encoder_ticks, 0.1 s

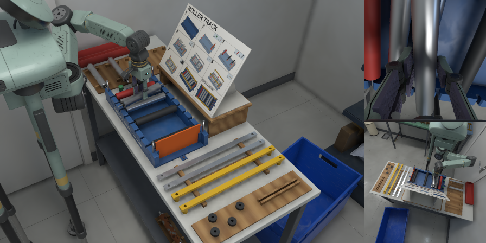R joints -75 108 69 137 63 90 103, 521 6 110, 0 1 -100, 20 -98 -1, 31. Torso joints 618. Base. Camera 37 -1104 1076, 38 62 -68, 86 -52 1
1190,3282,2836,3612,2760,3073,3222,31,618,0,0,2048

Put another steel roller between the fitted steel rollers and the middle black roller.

1269,3281,2858,3595,2773,3066,3257,20,618,0,0,2048
